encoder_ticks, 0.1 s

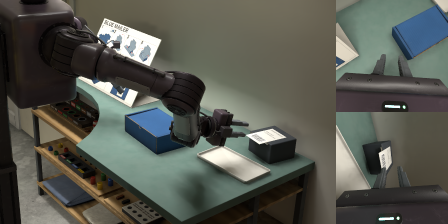R joints 73 47 -124 93 40 -49 -4, 652 -231 122, 97 -5 -25, 25 -2 97, 26. L joints 100 86 -122 130 -36 -16 89, 444 238 142, 50 -31 -81, -53 -84 0, 30. Torso joints 781. Base. Camera -440 -1513 901, 49 78 -40, 85 -52 3
2880,2583,637,3112,2502,1495,1997,26,3189,3029,662,3527,1643,1864,3065,30,781,0,0,2048

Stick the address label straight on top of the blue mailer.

2793,2507,644,2970,2612,1536,1969,26,3189,3030,662,3528,1643,1864,3065,30,781,0,0,2048
